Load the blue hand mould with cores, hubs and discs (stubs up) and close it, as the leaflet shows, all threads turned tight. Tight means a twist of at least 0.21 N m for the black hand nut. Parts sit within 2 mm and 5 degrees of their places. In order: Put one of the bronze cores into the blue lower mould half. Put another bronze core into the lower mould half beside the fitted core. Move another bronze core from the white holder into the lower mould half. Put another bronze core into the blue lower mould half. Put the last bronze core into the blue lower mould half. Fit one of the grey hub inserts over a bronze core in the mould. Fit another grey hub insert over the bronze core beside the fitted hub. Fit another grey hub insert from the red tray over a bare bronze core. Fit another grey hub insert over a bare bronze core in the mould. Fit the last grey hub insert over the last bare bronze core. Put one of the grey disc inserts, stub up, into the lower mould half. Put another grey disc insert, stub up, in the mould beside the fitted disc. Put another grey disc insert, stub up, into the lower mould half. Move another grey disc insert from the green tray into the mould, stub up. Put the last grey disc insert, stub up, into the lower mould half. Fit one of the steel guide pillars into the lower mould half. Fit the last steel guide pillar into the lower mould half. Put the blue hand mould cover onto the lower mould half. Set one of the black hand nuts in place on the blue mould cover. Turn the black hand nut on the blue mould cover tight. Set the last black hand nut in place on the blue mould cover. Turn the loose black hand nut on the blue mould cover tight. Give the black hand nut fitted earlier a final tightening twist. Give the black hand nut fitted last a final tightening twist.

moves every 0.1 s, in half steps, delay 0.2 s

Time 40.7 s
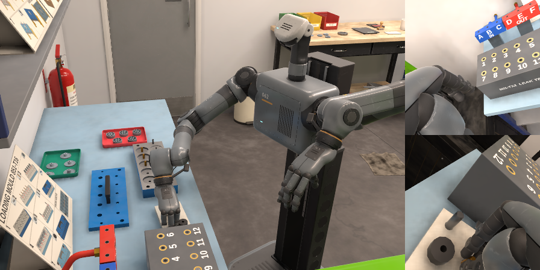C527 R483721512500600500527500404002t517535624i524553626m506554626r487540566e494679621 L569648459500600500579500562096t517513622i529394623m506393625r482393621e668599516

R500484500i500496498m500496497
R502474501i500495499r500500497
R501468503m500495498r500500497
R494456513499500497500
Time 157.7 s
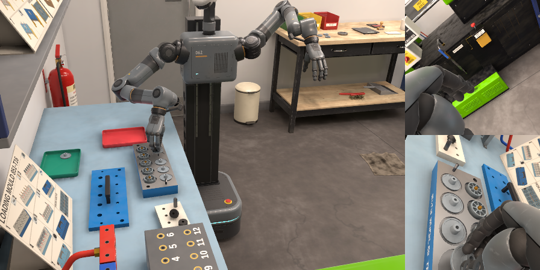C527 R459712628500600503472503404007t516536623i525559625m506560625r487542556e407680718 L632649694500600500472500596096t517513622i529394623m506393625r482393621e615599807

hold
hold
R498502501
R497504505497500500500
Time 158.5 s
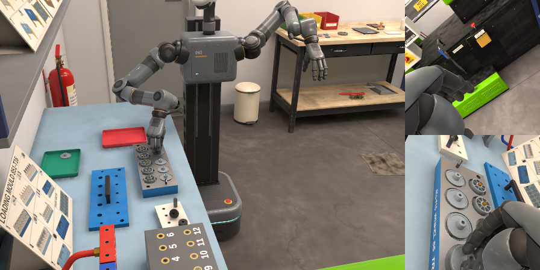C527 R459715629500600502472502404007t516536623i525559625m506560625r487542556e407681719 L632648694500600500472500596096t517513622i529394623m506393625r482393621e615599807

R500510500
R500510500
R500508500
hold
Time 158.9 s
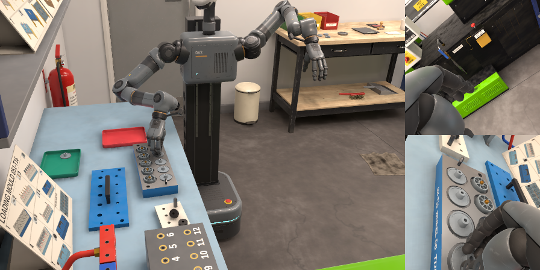C527 R459717629500600502472502404007t516536623i525559625m506560625r487542556e407682720 L632648694500600500472500596096t517513622i529394623m506393625r482393621e615599807

hold
Rt502508498i500496499m500495498r500501500
R500500500t501503499i500499499m500498499r500501500
R500498500t500499500i500501500m500501500r500499500
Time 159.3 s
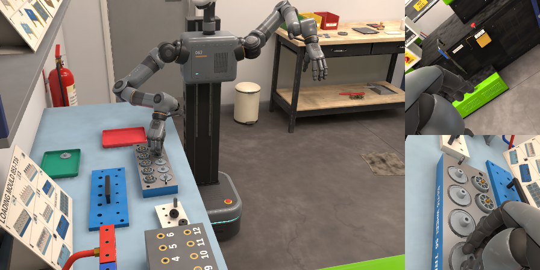C527 R459718629500600502472502404007t516536623i525559624m506560625r487542556e407682720 L632648694500600500472500596096t517513622i529394623m506393625r482393621e615599807

R500496500t500499500i500501500r500499500
R500490500t500498500i500502500m500502500
R500482500t500498500i500503500m500502500
R501474502t500494500i501506500m500506500r500500502
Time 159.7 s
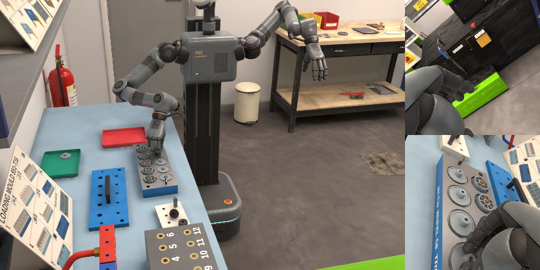C527 R459717629500600502472502404010t516534624i525560625m506561625r487542556e407682720 L632648694500600500472500596096t517513622i529394623m506393625r482393621e615599807

R498470501t500491500i501508500m500508500r500499505
R483462501500502500500m500506500r500498506
R459460504500504500500r500498506
R430474507500506500500r500500505e468474530
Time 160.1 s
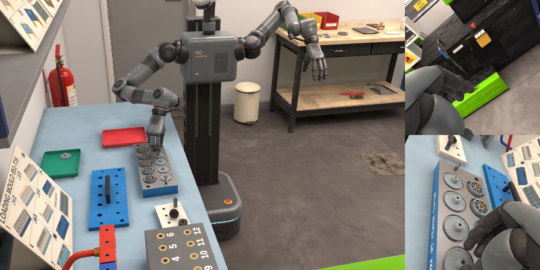C527 R459711629500600502472502404024t516527624i525567624m506568625r487541560e406681719 L632648694500600500472500596096t517513622i529394623m506393625r482393621e615599807

R407492510500510500500r500500504e463474547
R396498510500512500500
R396500510500512500500
R396500510500512500500
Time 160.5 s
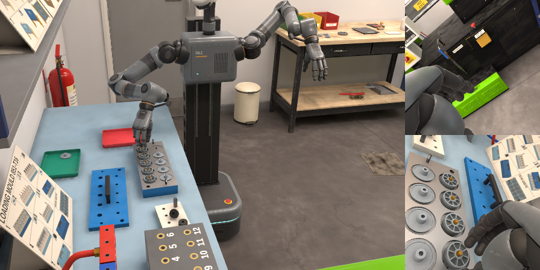C527 R442707631501600502466502406028t516525624i526569624m506569625r487540566e400676725 L632648694500600500472500596096t517513622i529394623m506393625r482393621e615599807

R396500510501512502500t501500500
R396498510501512502500
R397498508500510500500
R396500510500510500500e490488532
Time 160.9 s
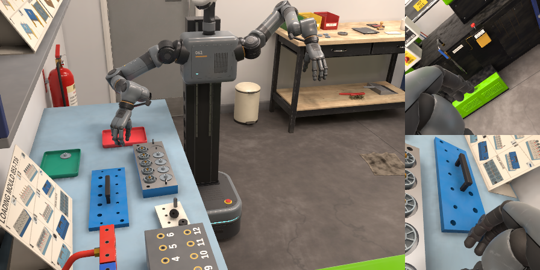C527 R418707633501600503458503409028t517524624i526569624m506569625r487540566e396673736 L632648694500600500472500596096t517513622i529394623m506393625r482393621e615599807

R396500510498512501500e491486526
R396502510498512501500
R396504510500512500500
R398512510501512502500
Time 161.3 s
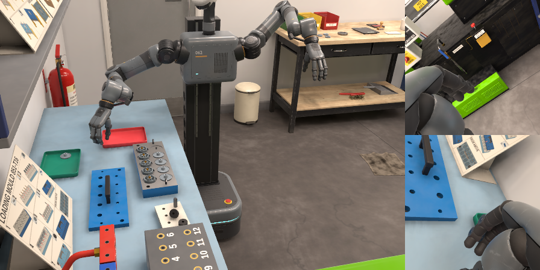C527 R395707635501600502451502413028t517524624i526569624m506569625r487540566e394671744 L632648694500600500472500596096t517513622i529394623m506393625r482393621e615599807

R400518508501512502500
R400526508500512500500
R403532509498512501500
R413538508498510501500
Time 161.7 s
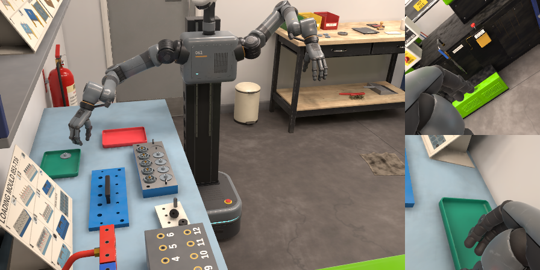C527 R372710637502600503443503418029t517524624i526569624m506569625r487540566e393670746 L632648694500600500472500596096t517513622i529394623m506393625r482393621e615599807

R430542507498508501500e501500492
R459538504
R486528502
R498516501
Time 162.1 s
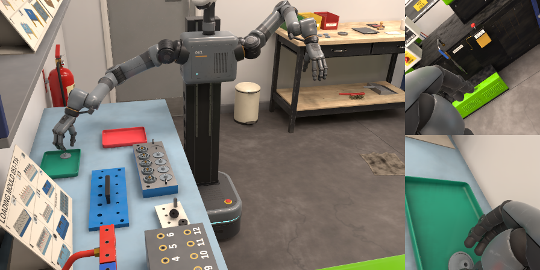C527 R355719639502600502438503422029t517524624i526569624m506569625r487540566e393671744 L632648694500600500472500596096t517513622i529394623m506393625r482393621e615599807

hold
hold
hold
R496506498t500503500i500498500m500496500
R493512498502500499500t500505500i500496500m500494500
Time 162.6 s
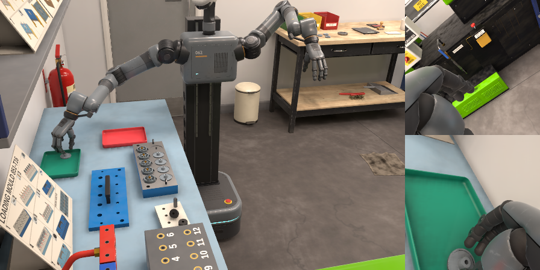C527 R354721639501600502438502422029t517524624i526569624m506569625r487540566e394672744 L632648694500600500472500596096t517513622i529394623m506393625r482393621e615599807

R495516497t500505500i500496500
R496518498t500505500i500496500m500494500
R497518500t500505500i500496500m500494500
R500514500t500505500i500496500m500494500
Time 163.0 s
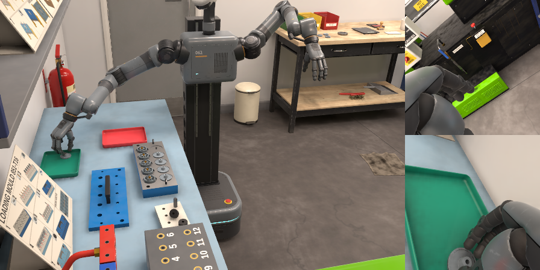C527 R353724638502600502438503422020t517528624i525566624m506564625r487540566e394672742 L632648694500600500472500596096t517513622i529394623m506393625r482393621e615599807

Rt500505500i500496500m500494499
R501504502t499500500i500495500m500499500
Ri500495500
Ri500495500
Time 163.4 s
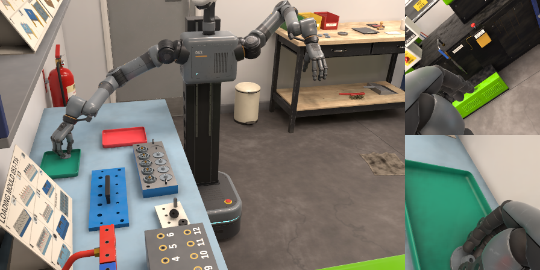C527 R353726638502600502438503422011t517533624i525561625m506559625r487540566e395673742 L632648694500600500472500596096t517513622i529394623m506393625r482393621e615599807

R498494501i500495500
R501484502t500505499i500499500m500498499
R507468499t501509498i500499499m500496498r500500499
R520456496t502511497m500495498r500500497
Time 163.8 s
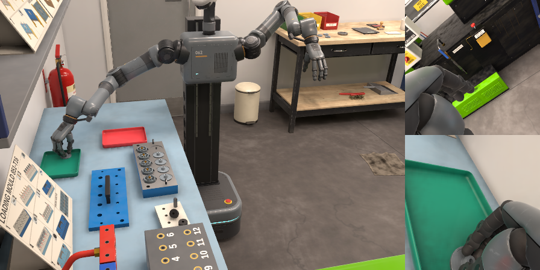C527 R353726638502600502438503422010t516531624i524556625m506559625r487540566e395673742 L632648694500600500472500596096t517513622i529394623m506393625r482393621e615599807

R550452494500496500500i500497499m500494498
R577456492501492502500t501508498i500496499r500500497
R593462490501490502500r500500497
R599466490502490499500t500509497i500496498m500493497r500500497
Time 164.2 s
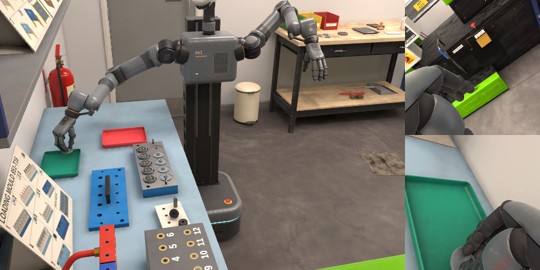C527 R358718638502600502438503421007t517534623i524557625m506559625r487540564e394671744 L632648694500600500472500596096t517513622i529394623m506393625r482393621e615599807

R601474493502490499500t500511497r500500497e498496501
R604480493500490500500m500493497r500500497e499498498
R605490498500490500500e502504496
R607496499500488497500r500501498e504508492
